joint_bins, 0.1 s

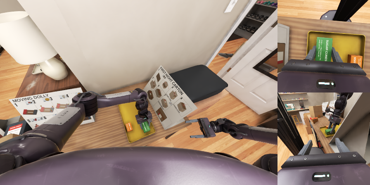R joints 65 77 -135 80 16 79 -143, 286 -329 131, -3 98 -21, 100 4 0, 80. L joints 57 6 -94 68 -74 -4 170, 333 -51 29, -38 -14 -92, -35 94 0, 50. Torso joints 799. Base. Head 0 54. Camera 128 -3 750, 58 0 -81, 0 -100 0

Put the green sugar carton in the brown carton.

128 128 128 128 128 128 128 185 132 131 132 136 122 128 133 109 128 128 128 128 128 128
